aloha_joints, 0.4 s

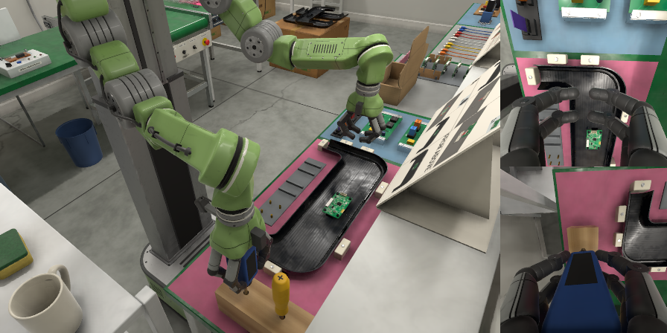R joints 13 3 46 52 136 125 33, 534 -305 930, 0 0 -100, 0 100 0, 35, tips 19 -26 146, 18 24 146, -18 26 146, -18 -24 146. L joints 9 3 28 67 139 121 -50, 511 264 875, 0 0 -100, 100 1 0, 12, tips 18 14 131, 18 -14 131, -18 -14 130, -18 14 130. Torso joints 829. Base. Camera 798 -567 1477, -50 58 -64, 79 61 -7
[0.155, 0.049, 0.496, 1.162, 2.421, 2.106, -0.868, 0.09, 0.018, 0.014, 0.131, 0.018, -0.014, 0.131, -0.018, -0.014, 0.130, -0.018, 0.014, 0.130, 0.232, 0.045, 0.795, 0.916, 2.372, 2.187, 0.575, 0.28, 0.019, -0.026, 0.146, 0.018, 0.024, 0.146, -0.018, 0.026, 0.146, -0.018, -0.024, 0.146, 0.829, 0.000, 0.000, 0.000]

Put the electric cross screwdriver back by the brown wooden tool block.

[0.155, 0.048, 0.496, 1.162, 2.422, 2.106, -0.869, 0.09, 0.018, 0.014, 0.131, 0.018, -0.013, 0.131, -0.018, -0.014, 0.130, -0.018, 0.014, 0.130, 0.232, 0.052, 0.769, 0.917, 2.390, 2.156, 0.594, 0.16, 0.018, 0.000, 0.136, 0.018, -0.008, 0.131, -0.017, -0.011, 0.129, -0.018, 0.009, 0.131, 0.829, 0.000, 0.000, 0.000]
